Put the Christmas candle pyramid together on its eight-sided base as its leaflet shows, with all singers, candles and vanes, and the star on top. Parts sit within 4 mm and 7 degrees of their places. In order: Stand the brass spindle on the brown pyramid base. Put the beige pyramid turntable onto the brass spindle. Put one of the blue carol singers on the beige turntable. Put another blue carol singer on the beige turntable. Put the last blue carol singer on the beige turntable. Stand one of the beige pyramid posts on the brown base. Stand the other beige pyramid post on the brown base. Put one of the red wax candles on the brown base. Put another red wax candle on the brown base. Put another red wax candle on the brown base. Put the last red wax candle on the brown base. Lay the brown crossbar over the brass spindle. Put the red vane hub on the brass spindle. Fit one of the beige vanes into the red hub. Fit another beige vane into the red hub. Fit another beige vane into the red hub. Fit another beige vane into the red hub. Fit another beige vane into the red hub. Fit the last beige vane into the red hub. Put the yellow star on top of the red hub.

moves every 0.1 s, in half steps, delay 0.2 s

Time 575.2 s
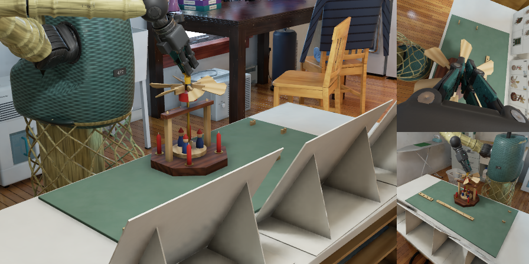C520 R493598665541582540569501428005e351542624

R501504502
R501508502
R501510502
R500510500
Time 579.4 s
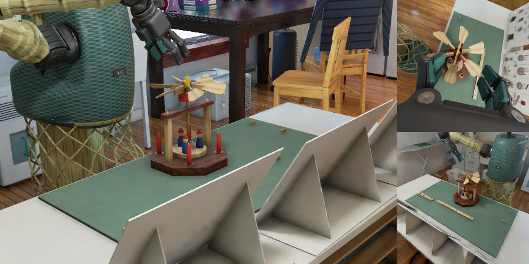C520 R480584644540581542572500430080e338547624

hold
hold
hold
hold
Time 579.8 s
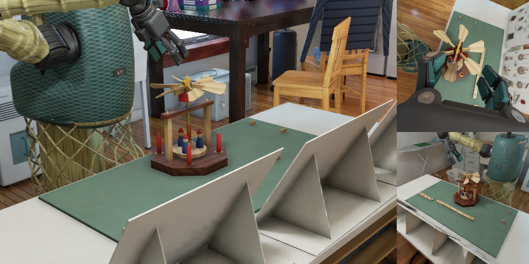C520 R480584643540582542572500430080e337548624

hold
hold
hold
hold
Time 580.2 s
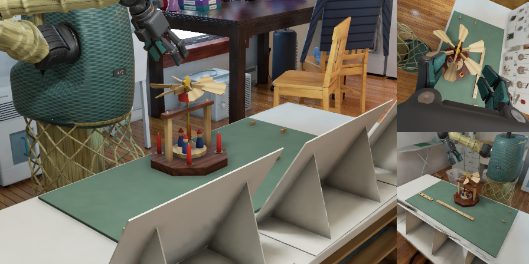C520 R480584643540582542572500430080e337548624

done
